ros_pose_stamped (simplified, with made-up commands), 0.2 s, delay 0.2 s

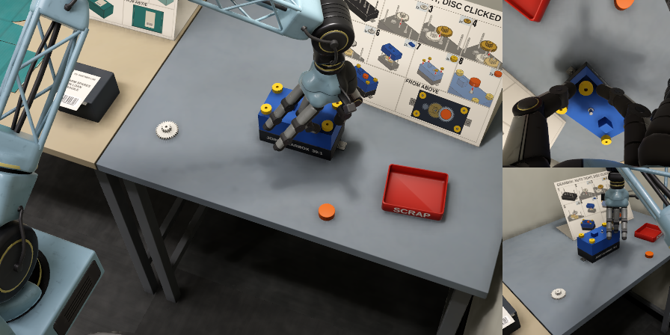R 680 -383 119, 1 0 -100, -69 73 -1, 33, tips 0 -29 176, 30 125 157, 0 27 178, -30 125 157. Base. Camera -259 -683 1291, 52 28 -80, 39 -92 -6
pose: {position: {x: 0.6796, y: -0.3827, z: 0.1193}, orientation: {x: -0.370, y: 0.929, z: -0.002, w: 0.003}}
gripper: {position: 0.0328}
thumb: {thumb_x: 0.0000, thumb_y: -0.0291, thumb_z: 0.1759}
index: {index_x: 0.0303, index_y: 0.1249, index_z: 0.1566}
middle: {middle_x: 0.0000, middle_y: 0.0270, middle_z: 0.1782}
ring: {ring_x: -0.0303, ring_y: 0.1251, ring_z: 0.1566}
base: {forward: 0.0000, left: 0.0000, turn_left: 0.000}

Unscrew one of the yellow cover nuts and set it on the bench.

pose: {position: {x: 0.6796, y: -0.3825, z: 0.1193}, orientation: {x: -0.371, y: 0.929, z: -0.002, w: 0.003}}
gripper: {position: 0.0051}
thumb: {thumb_x: 0.0000, thumb_y: -0.0118, thumb_z: 0.1732}
index: {index_x: 0.0303, index_y: 0.1253, index_z: 0.1562}
middle: {middle_x: 0.0000, middle_y: 0.0147, middle_z: 0.1748}
ring: {ring_x: -0.0303, ring_y: 0.1261, ring_z: 0.1556}
base: {forward: 0.0001, left: 0.0000, turn_left: 0.000}
